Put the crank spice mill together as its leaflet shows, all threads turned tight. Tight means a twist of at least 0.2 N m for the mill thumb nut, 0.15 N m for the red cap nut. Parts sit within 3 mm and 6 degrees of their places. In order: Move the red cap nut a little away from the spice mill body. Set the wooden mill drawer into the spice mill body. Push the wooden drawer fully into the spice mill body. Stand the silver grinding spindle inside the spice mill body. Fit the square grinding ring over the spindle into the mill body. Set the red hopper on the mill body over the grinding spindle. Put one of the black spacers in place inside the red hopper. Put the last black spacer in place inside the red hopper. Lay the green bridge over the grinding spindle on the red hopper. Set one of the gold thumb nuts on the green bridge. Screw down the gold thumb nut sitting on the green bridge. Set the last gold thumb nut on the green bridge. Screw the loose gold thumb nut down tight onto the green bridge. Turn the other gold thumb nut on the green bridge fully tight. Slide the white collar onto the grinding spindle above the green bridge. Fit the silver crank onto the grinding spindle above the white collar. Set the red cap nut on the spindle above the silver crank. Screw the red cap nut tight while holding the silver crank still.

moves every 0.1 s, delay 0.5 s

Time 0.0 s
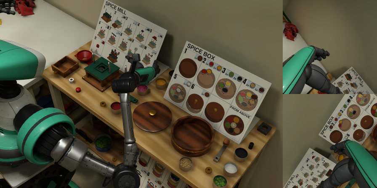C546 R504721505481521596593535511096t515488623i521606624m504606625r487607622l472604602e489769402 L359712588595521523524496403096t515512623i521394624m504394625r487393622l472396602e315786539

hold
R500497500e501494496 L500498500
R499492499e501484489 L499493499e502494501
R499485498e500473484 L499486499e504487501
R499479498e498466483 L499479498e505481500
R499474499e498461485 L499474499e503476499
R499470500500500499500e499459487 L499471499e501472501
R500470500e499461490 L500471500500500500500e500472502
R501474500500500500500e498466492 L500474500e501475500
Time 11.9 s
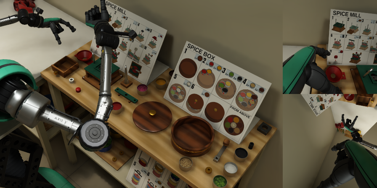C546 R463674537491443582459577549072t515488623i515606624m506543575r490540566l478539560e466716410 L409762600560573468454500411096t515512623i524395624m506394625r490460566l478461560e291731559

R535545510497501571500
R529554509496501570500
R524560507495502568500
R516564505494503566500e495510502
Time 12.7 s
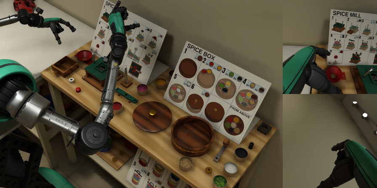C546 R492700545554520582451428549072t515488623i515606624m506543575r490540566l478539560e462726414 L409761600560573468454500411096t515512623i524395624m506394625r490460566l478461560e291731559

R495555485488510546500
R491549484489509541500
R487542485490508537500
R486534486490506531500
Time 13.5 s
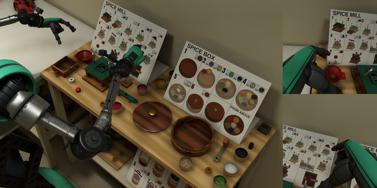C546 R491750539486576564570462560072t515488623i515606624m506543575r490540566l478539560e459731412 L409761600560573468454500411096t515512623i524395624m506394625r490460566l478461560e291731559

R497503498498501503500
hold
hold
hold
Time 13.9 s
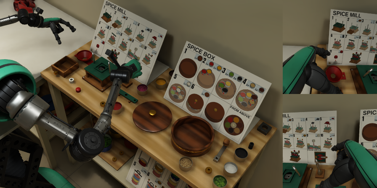C546 R485760535466574558581492558072t515488623i515606624m506543575r490540566l478539560e458731411 L409761600560573468454500411096t515512623i524395624m506394625r490460566l478461560e291731559

hold
R489505501500502500500t500502500i500499500 L500512493
R477512501500506500500t500507502i500493502 L500524486500501500500
R462521502500509500500t500512501i500489501 L500532481
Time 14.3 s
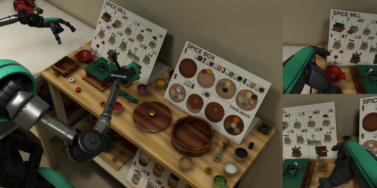C546 R484762534462573556583500556072t515488623i515606624m506543575r490540566l478539560e458731411 L409761600560573468454500411096t515512623i524395624m506394625r490460566l478461560e291731559

R456525502500511500500t500515501i500485501 L500528483
R451527503499512500500i500488500 L500519488
R451527503499513500500t500510500i500488500
R451527503499513499500t500511500i500488500
R451527503500512499500t500511500i500494500
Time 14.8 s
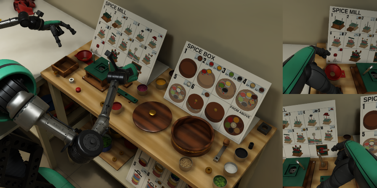C546 R480764534463573557584500554068t515490624i515603624m506543575r490540566l478539560e457733410 L410766597560573468454500411096t515512623i524395624m506394625r490460566l478461560e290732558

R451527503500512499500t500503500i500495500
R451527503499512500500t500502500
R450527503499513500500t500502500e448520512
R452526504499512500500t500499500
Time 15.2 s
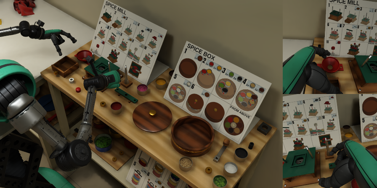C546 R460775535474574563593501537041t515508625i515584625m506543575r490540566l478539560e439750411 L410774593560573468453500412096t515512623i524395624m506394625r490460566l478461560e290736555

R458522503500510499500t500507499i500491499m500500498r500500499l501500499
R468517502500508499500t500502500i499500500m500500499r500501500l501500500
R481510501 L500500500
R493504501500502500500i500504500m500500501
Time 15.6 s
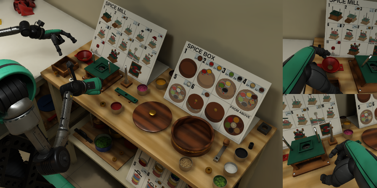C546 R441786536486574566598501521031t515515625i515577625m506543575r490540566l478539560e418760415 L410774593560573468453500412096t515512623i524395624m506394625r490460566l478461560e290735555

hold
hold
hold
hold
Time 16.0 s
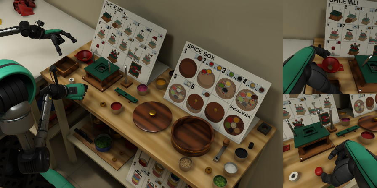C546 R426794538495574567600500508025t515518624i515574625m506543573r490540566l479539559e404763418 L409774593560573468453500412096t515512623i524395624m506394625r490460566l478461560e290736555

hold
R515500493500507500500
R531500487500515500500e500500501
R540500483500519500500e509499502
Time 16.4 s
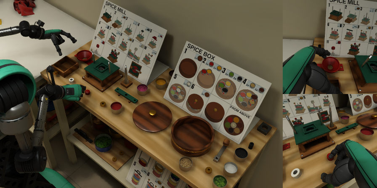C546 R426795538496574567600500507027t515517625i515576625m506543574r490541566l479539560e404763419 L410774593560573468453500412096t515512623i524395624m506394625r490460566l478461560e290736555

R538499485500518500500e513499504
R525500490499512500500
R510500496
Rr500499500
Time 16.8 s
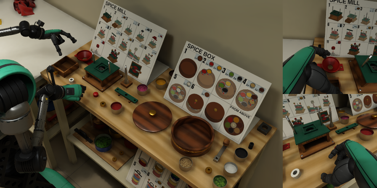C546 R429795536499574567600500501027t515517625i515576625m506543574r490541566l479539560e404763418 L409774593560573468453500412096t515512623i524395624m506394625r490460566l478461560e290736555

hold
hold
hold
R507505503
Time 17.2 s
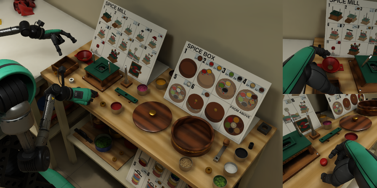C546 R442795531513574566598500481027t515517625i515576625m506543574r490541566l479539560e407763420 L410774593560573468453500412096t515512623i524395624m506394625r490460566l478461560e290735555

R512510507
R514512510
R510512510
R507512510
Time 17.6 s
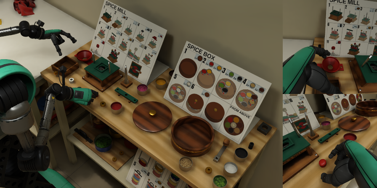C546 R442795531513575565598500481027t515517625i515576625m506543574r490540566l479539560e407763420 L409774593560573468453500412096t515512623i524395624m506394625r490460566l478461560e290735555

R503511509e509500509
R502506506e510499506
Re507499502
R500500500
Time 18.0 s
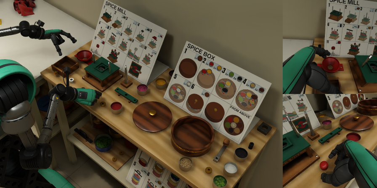C546 R446798534513575565598500481027t515517625i515576625m506543574r490540566l479539560e408763422 L409774593560573468453500412096t515512623i524395624m506394625r490460566l478461560e290735555

Rt500504499i500498500
Rt500509499i500492500
Rt500512500i500489500
Rt500510500i500489500
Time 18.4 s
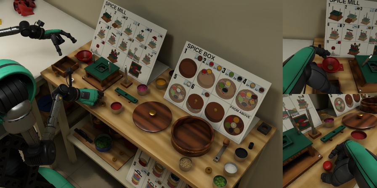C546 R448802537513575565598500481027t515517625i515576625m506543574r490540566l479539560e411763426 L409774593560573468453500412096t515512623i524395624m506394625r490460566l478461560e290735555

Rt500499500i500499500
Rt500504499i500495499m500500499r500501499l500500499
Rt501509497i501491497m500500497r500500497l500500497
Rt501511497i501489497
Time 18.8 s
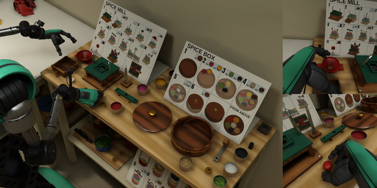C546 R448802537513575565598500481019t515523624i515571625m506543574r490540566l479539560e411763426 L409774593560573468453500412096t515512623i524395624m506394625r490460566l478461560e290735555

R500499500m500500497r500500497l501500497
R500494500m500500497r500500497l501501497
R500488500m500500497r500500497
R500485500m500500497r500500497l500500498
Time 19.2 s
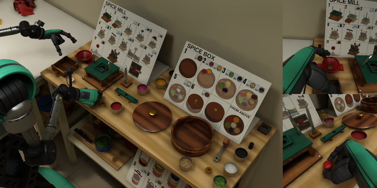C546 R448802537513575565598500481010t515529624i515565625m506543573r490540565l479539559e411763426 L409774593560573468453500412096t515512623i524395624m506394625r490460566l478461560e290735555

R500486500m500500497r500500497l500500498
R500490500
Rt500509498m500500497r500501498l500501498
hold
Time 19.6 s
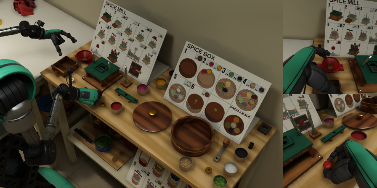C546 R448800537513575565598500481009t515529624i515564625m507543569r490540561l479540555e411763426 L409774593560573468453500412096t515512623i524395624m506394625r490460566l478461560e290735555

hold
R502508490t500510498m500501498r499501499l500501499
R504515481
R504517482
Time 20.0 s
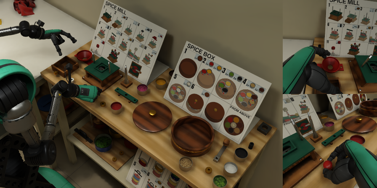C546 R448796537513575565598500481009t515529624i515564625m507543566r491540559l479540553e411763426 L409774593560573468453500412096t515512623i524395624m506394625r490460566l478461560e290735555

R502513491501500500500i502490498m500501499r500501499
hold
R500503500
hold
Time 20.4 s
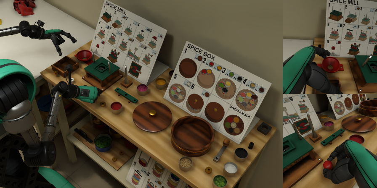C546 R448798535513575565598500481010t515529624i515564625m507544564r490541557l478541551e411763425 L409774593560573468453500412096t515512623i524395624m506394625r490460566l478461560e290735555

hold
hold
Rt500505499i500495499
Rt499500500i499500500
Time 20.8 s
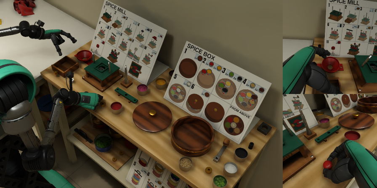C546 R449802532513574566598500481010t515529624i516564625m507545562r490542556l478542551e411762420 L409774593560573468453500412096t515512623i524395624m506394625r490460566l478461560e290735555

Rt500499500i500501500
Rt500498500i501502500
Rt500498500i501502500
Rt499497500i500503500
Rt499491500i499507500m500499504r500500503l500500502
Rt499489500m500498507r500499504l500499503
Rt499490500m500499508r500497505l501497504
